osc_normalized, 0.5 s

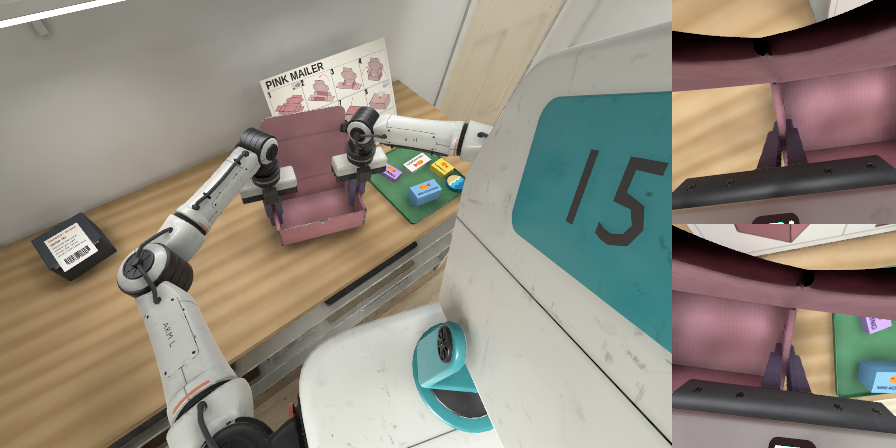R 563 -78 41, -1 0 -100, 2 -100 0, 9. L 556 147 40, -1 0 -100, 2 -100 0, 9. Base. Camera 65 147 744, 52 -18 -84, -28 -96 3

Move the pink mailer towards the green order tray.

[0.010, 0.002, -0.069, 0.003, -0.003, -0.005, 0.24, 0.010, -0.004, -0.068, 0.000, 0.000, 0.000, 0.24, 0.000, 0.000, 0.000]
